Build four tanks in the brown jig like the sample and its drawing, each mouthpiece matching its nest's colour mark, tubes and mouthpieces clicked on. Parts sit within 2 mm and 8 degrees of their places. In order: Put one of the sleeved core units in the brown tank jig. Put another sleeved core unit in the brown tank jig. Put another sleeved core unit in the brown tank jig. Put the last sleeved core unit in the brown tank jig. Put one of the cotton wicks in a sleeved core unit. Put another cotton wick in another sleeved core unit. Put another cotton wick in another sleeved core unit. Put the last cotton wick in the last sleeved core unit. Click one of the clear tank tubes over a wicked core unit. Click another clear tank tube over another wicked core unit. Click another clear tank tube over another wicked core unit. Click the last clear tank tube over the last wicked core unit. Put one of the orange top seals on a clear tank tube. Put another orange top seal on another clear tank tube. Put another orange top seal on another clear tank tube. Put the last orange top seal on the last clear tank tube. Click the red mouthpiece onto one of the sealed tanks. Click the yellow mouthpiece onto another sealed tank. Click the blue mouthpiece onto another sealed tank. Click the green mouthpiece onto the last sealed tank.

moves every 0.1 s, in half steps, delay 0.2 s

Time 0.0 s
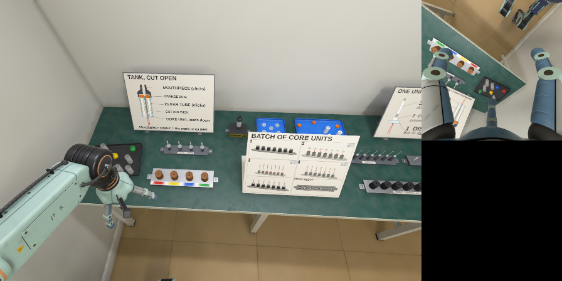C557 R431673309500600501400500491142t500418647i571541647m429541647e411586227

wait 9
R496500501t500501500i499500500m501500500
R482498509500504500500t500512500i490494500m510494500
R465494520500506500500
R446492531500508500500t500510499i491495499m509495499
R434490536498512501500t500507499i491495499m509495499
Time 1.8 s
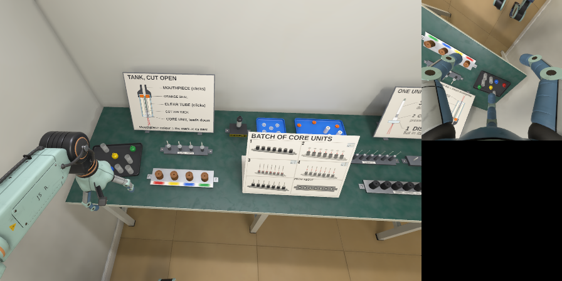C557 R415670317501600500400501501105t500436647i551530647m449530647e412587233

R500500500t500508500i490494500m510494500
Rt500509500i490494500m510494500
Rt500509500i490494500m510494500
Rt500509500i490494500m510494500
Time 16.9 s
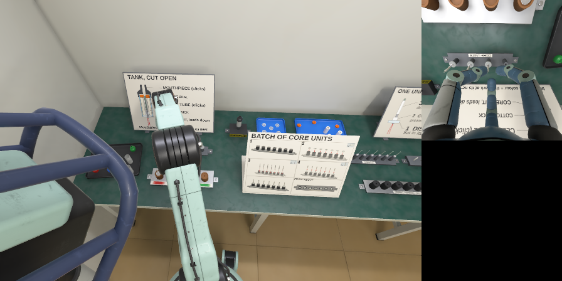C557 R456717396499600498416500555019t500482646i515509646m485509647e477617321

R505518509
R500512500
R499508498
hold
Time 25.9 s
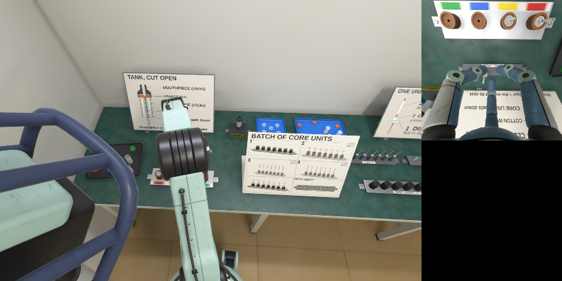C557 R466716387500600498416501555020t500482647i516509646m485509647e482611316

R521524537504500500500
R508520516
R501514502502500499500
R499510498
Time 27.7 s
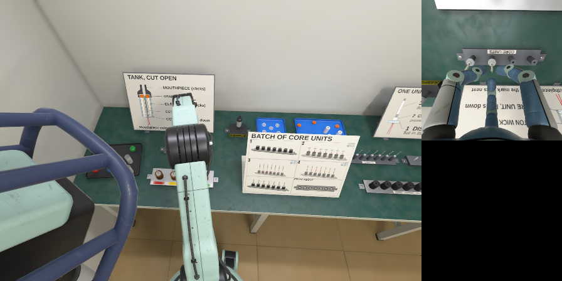C557 R471725396500600500416500555020t500482647i516509646m485509647e483618323

R500524500
R500520500
R500514500
R500508500
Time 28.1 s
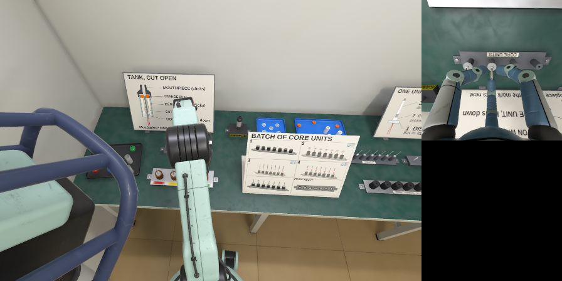C557 R471731396500600500416500555020t500482647i516509646m485509647e483620325

R500504500
hold
hold
Rt500505500i496498500m504498500
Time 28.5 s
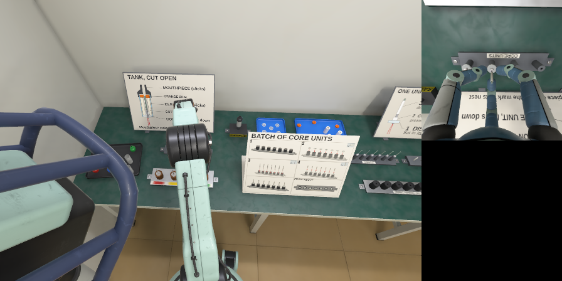C557 R471732396500600500416500555020t500482647i516509646m485509647e483621325

hold
Rt500506500i496498500m504498500
Rt500506500i496498500m505497500
Rt500505500i496498500
Rt500506500i496498500m505497500
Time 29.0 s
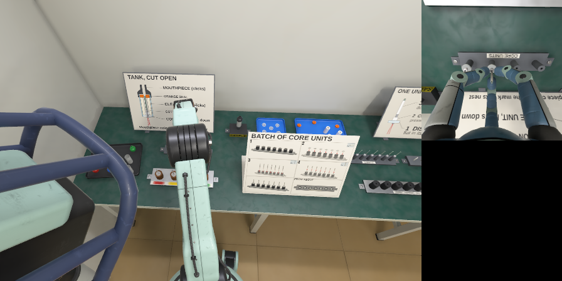C557 R471732396500600500416500555009t500489647i511506647m489506647e483621325

Rt500505500i496498500m505497500
Rt500501500m501499500
Rt500504497i495497497m505497496
R500502500t500505496i494496495m507496495
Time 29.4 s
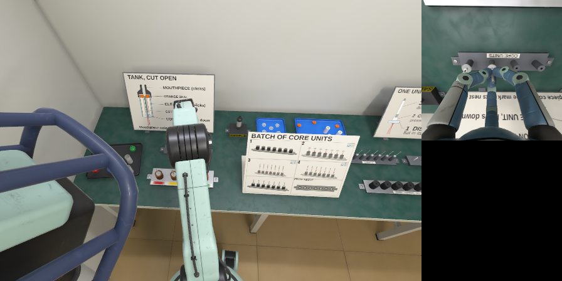C557 R471732396500600500416500555002t500493648i509505648m492505648e483621325

R500500500t500505497i495497496
R500486500m506497497
R500472500
R500466500
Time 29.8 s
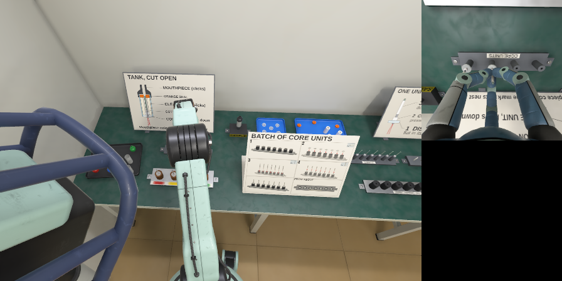C557 R471731396500600500416500555000t500493646i508504646m493504647e483620325

R500466496
R500464477
R499464453
R499470425
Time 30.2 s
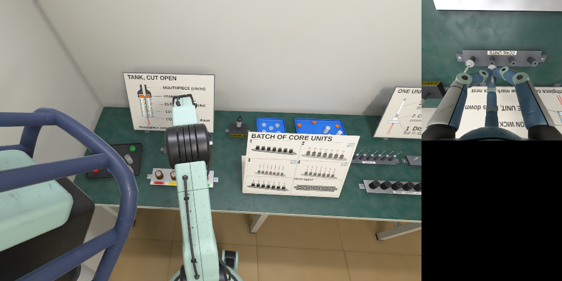C557 R471723394500600500416500555000t500493646i508504646m493504647e483615321

R499478402
R497488392
R498498394
R499508408
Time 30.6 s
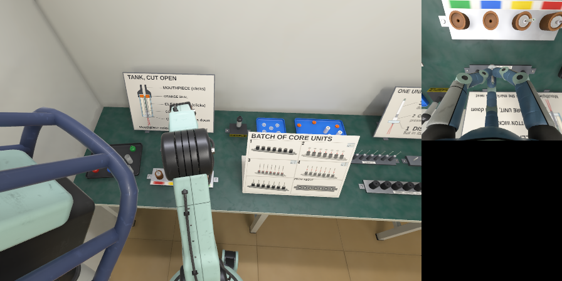C557 R471718375500600501416499555000t500493646i508504646m493504647e485603306

R499516430
R498520462
R499520485
R501514497
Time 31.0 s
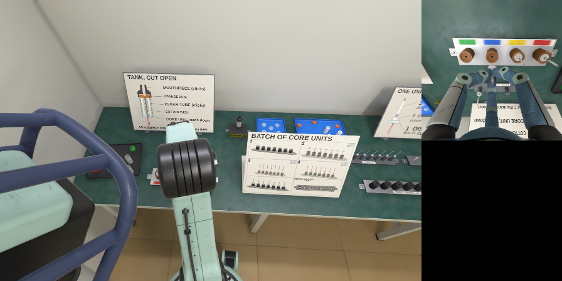C557 R471721359500600501416500555000t500493646i508504646m493504647e485598299

hold
R500502500
hold
hold
hold
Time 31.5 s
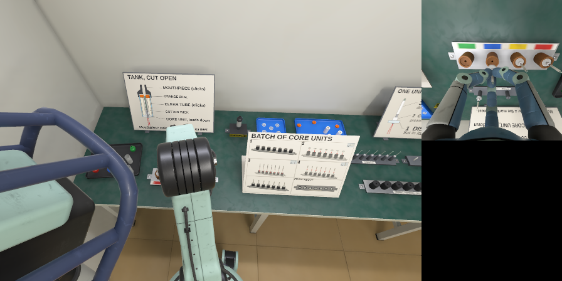C557 R471723359500600500416500555000t500493646i508504646m493504647e485598300

hold
R503504501501500502500
R503508501501500504500
R500512500
R499512498
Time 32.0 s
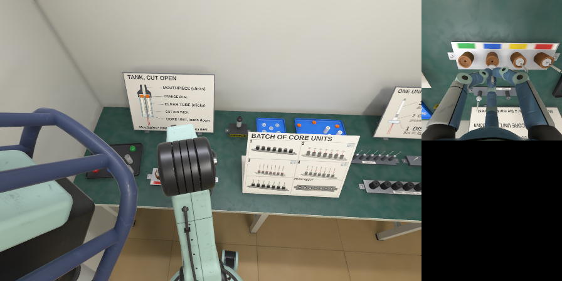C557 R471724359499600501416499555000t500493646i508504646m493504647e485598300

R500512500
R500514500
R500520500
R500526500
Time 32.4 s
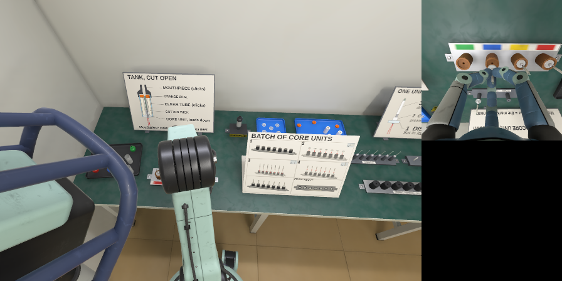C557 R471727359498600501416498555000t500493646i508504646m493504647e485600302

R500524500
R500514500
R500508500
R500506500
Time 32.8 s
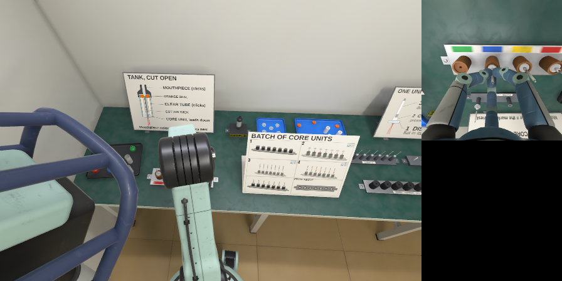C557 R471731359498600500416498555000t500493646i508504646m493504647e485602305

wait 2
Rt500503499i496499499m504498498
Rt500501499i499500499m502499499
Rt500499500i501500500m499501500
Rt500497500i503501500m497502500
Rt500495500i504502500m495503500
Rt500490500i508505500m492504500
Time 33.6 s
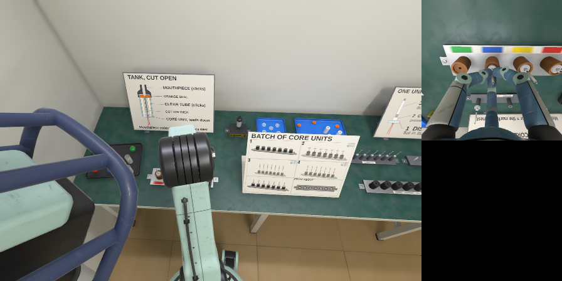C557 R471732359498600501416498555002t500492646i510505646m492505647e485602305

Ri505503500m494503500
hold
R500496500
R500480500
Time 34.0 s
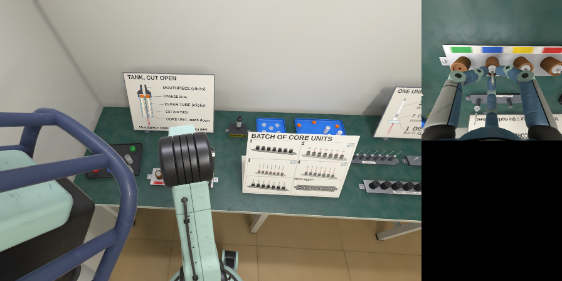C557 R471732359498600501416498555019t500483646i516509646m485508646e484602305

R501460502
R506440515
R512432532
R522450558
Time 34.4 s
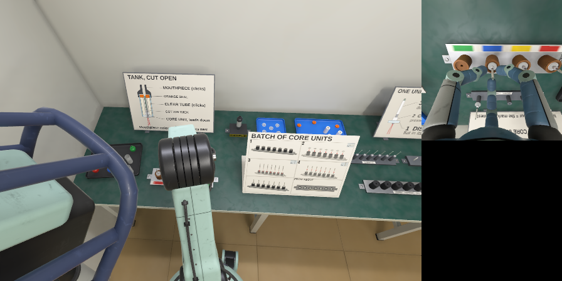C557 R471726359498600501416498555020t500482646i516509646m485509646e486599301

R532472580499500498500
R537486591
R537494593499500498500
R535502592
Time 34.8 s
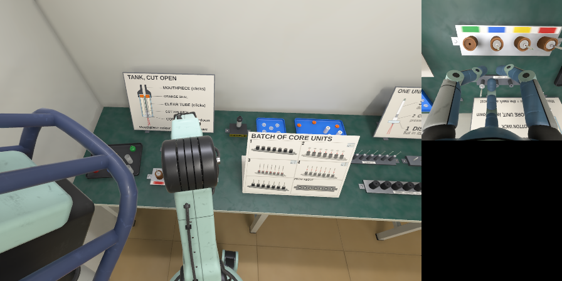C557 R477716373499600500416499554020t500482646i516509646m485509646e487602306

R533508588
R529516570
R520522548
R509522524
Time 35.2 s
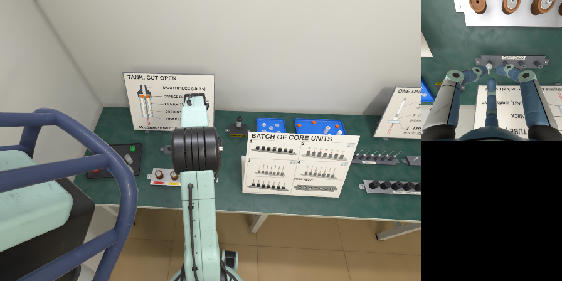C557 R484717393499600499416500554020t500482646i516509646m484509646e489613319

R503518507
R500510500
R499504498
hold
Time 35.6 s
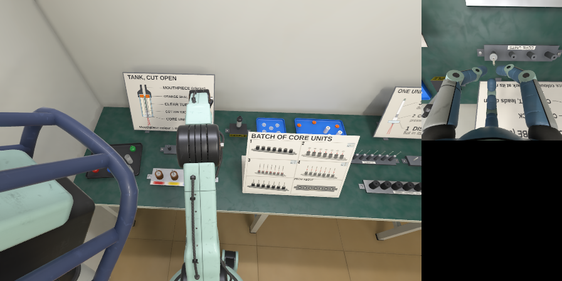C557 R486721397499600500416500554020t500482646i516509646m484509646e490616322

hold
R500500500
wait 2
R499502496
R495504493
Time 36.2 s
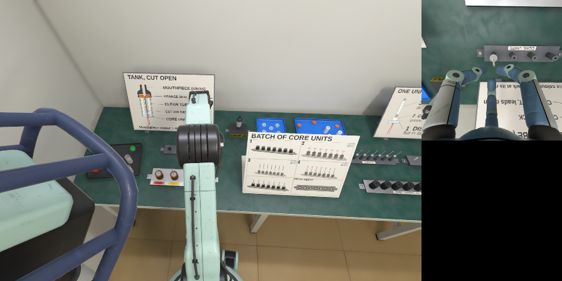C557 R486721397500600500416499554020t500482646i516509646m484509646e489616322

R495504491
R495506491
R498510494
R500514500
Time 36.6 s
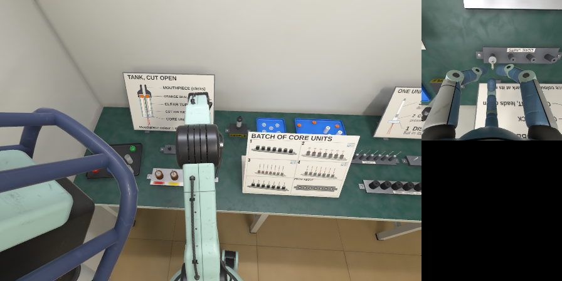C557 R485722396500600500416499554020t500482646i516509646m484509646e489615321

R501520502
R500526500
R499526498
R500526500
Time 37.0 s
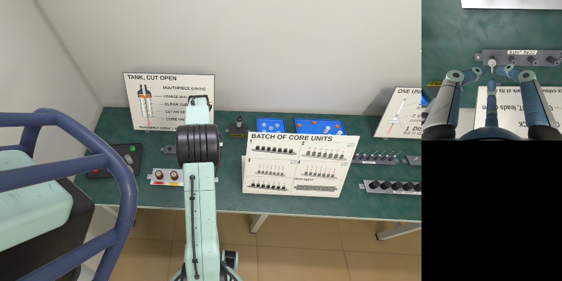C557 R485727396500600500416499554020t500482646i516509646m484509646e489617322

R500522500
R500514500
R500508500
hold
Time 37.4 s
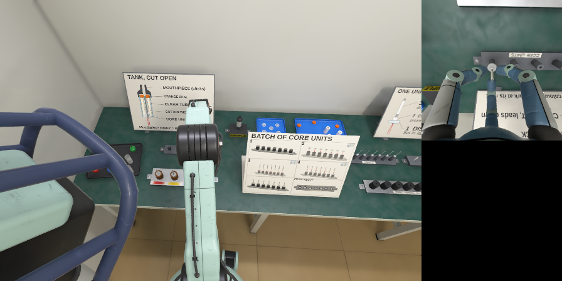C557 R485731396500600500416500554020t500482646i516509646m484509646e489619324

R500502500
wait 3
Rt500505500i496498500m504498500
hold
Rt500505500m504498500
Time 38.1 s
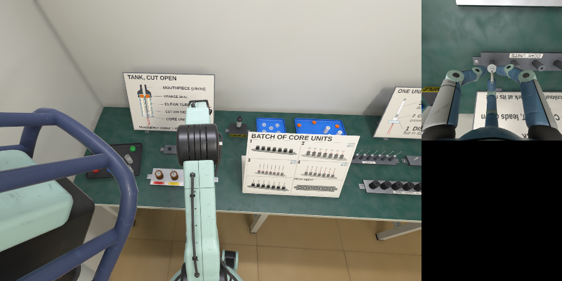C557 R485732396500600500416499554020t500482646i516509646m485509646e489619324

Rt500505500i496498500m504498500
Rt500505500m504498500
Rt500505500i496498500m504497500
Rt500505500i496498500m504497500
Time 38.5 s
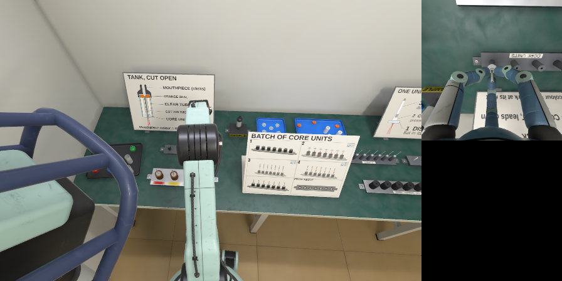C557 R485732396500600500416499554008t500489647i511506646m489506647e489619324

Rt500505500i496498500m505497500
R500494500t500501499i498499499m503499498
R500482500t500504497i494497496m506497496
R500474500
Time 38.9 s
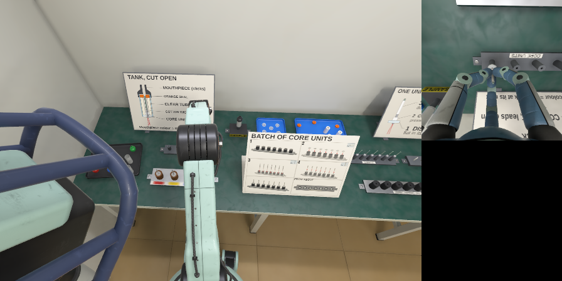C557 R485732396500600500416499554001t500493647i509505647m492504648e489619324

R500470500
R502466493i495497497
R502466482t500503498
R503468463
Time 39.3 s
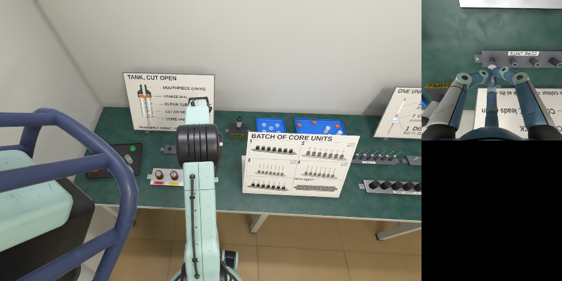C557 R485726395500600500416499554000t500493646i508505646m493504647e489616321

R506472436
R506478414
R507486405497500499500
R509492405
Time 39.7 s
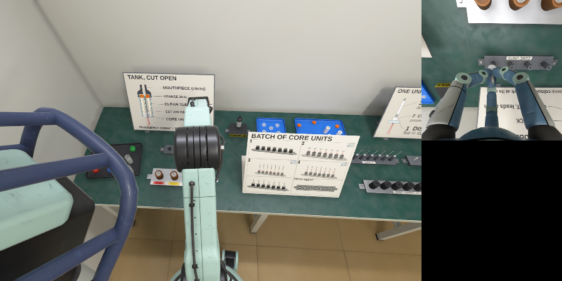C557 R486719385500600501416499554000t500493646i508504646m493504646e490606311

R508500407
R506508421
R504516443
R502520467
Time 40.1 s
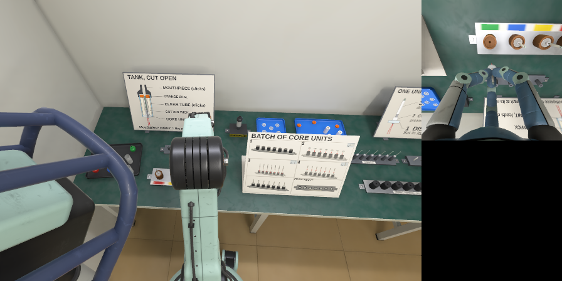C557 R488718364500600500416500554000t500493646i508504646m493504646e491597298

R501518487
R500512496
R500508500
hold
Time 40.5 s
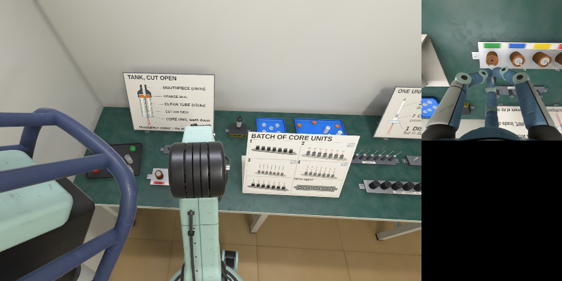C557 R488722358500600500416500554000t500493646i508504646m493504646e491597298

R498502501
hold
hold
hold
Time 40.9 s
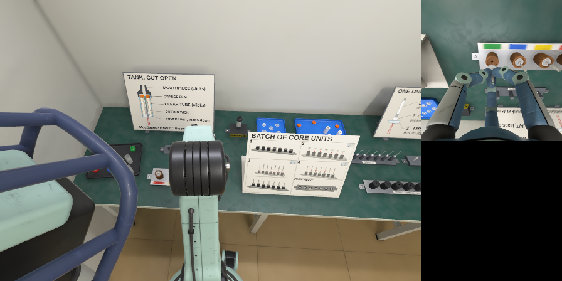C557 R488723358500600500416500554000t500493646i508504646m493504646e491597298

hold
R502504499503500503500
R504508499505500507500
R504510499
R503512501
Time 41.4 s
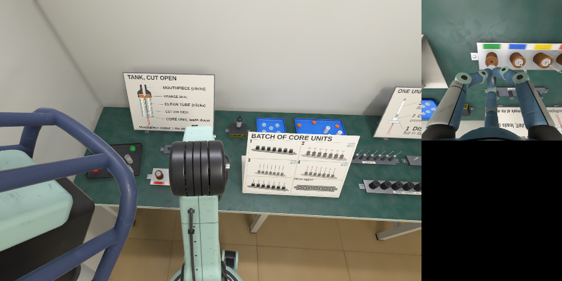C557 R488724358498600501416497554000t500493646i508504646m493504646e491597298

R501512502
R500514500
R499520498
R500526500
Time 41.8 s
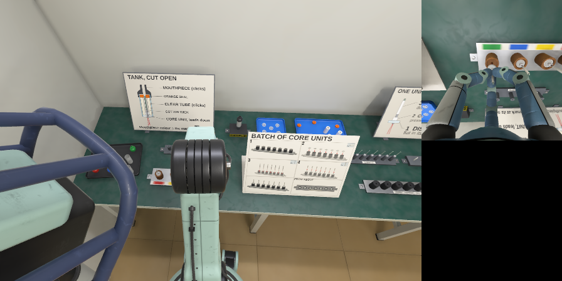C557 R489727358497600502416497554000t500493646i508504646m493504646e492598300

R500522500
R500516500
R500510500
R500506500
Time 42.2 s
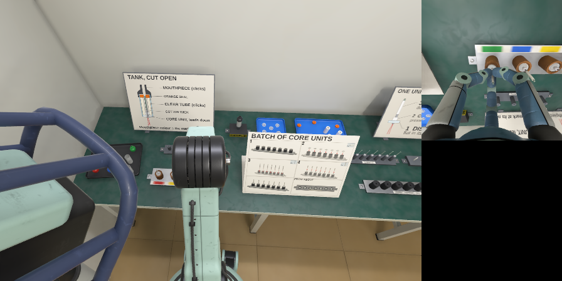C557 R489731358497600502416497554000t500493646i508504646m493504646e492600303

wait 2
Rt500502499i496498498m504498498
Rt500501499i499499499m501499499
Rt500499500i501501500m499501500
Rt500497500i503502500m497502500
Rt500495500i504503500m496503500
Rt500484500i513508500m487508500
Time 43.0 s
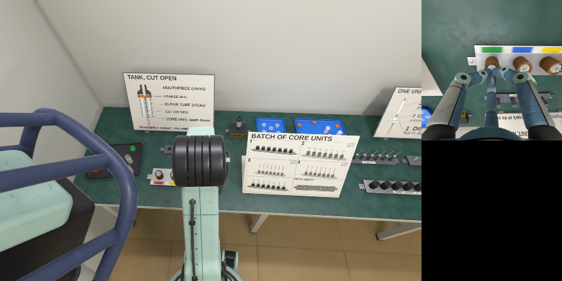C557 R489732358497600502416497554003t500492646i510505646m492504646e492601304

Ri510506500
Ri507504501
hold
hold
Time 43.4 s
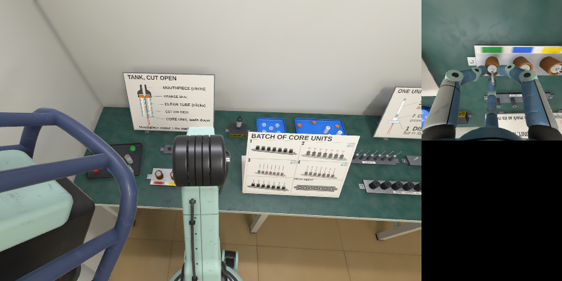C557 R489732358497600502416497554029t500477646i520511646m481511646e492601304

R500496500t500500501
R500476500
R501454502500498500500
R500430511500494500500
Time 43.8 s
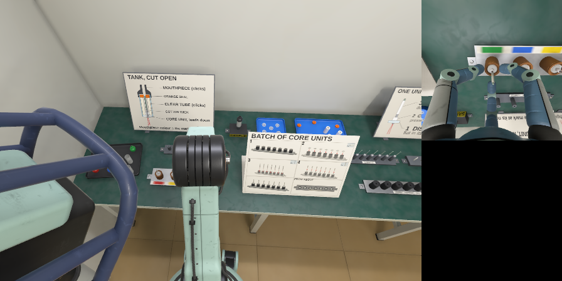C557 R489731358497600502416497554033t500476647i521512647m479512646e492600302

R500414523500490500500
R503416548499484498500
R507428574499480498500
R508442589499478498500
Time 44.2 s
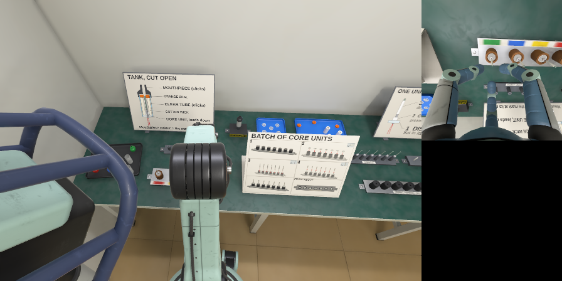C557 R489715361497600502413497550033t500476647i521512647m479512646e492595295

R508450595499478498500
R507456598499478498500
R508462600499478498500
R508466600499478498500
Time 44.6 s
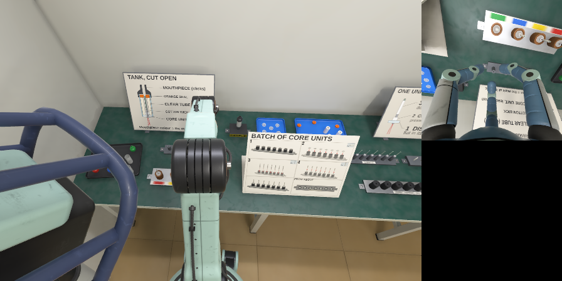C557 R490702381499600501406498535033t500476647i521512647m479512646e492601304

R506472596499480498500
R506480577502484499500
R503488554502490499500
R502494527502494499500
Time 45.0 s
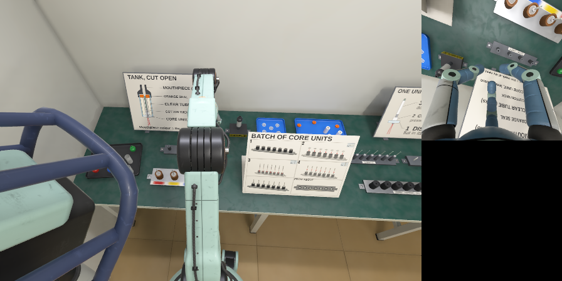C557 R492694401500600499402500520033t500476647i521512647m479512646e492613318

hold
hold
R500500500
hold
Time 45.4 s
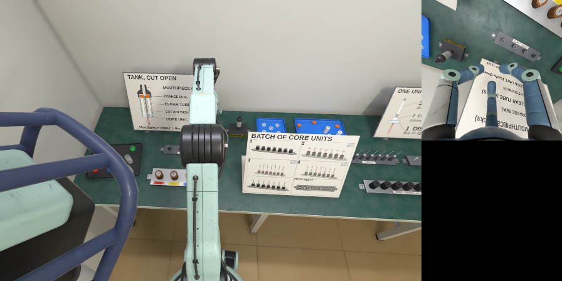C557 R492693406500600500401500516033t500476647i521512647m479512646e492615321

B500499500
B500497500
B500495500
B500492500
B500490500
